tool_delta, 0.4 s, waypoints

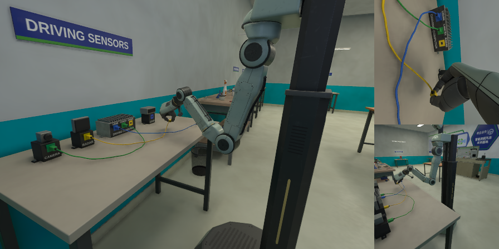R -103 281 1145, 15 74 65, -98 1 21, 1, tips 20 43 149, 22 72 151, 8 54 76, -13 52 67. Base. Camera 351, 1 26 96, 100 -3 0

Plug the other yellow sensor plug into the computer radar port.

R518539475476500474499t503526490i504475489m500500500r500500500
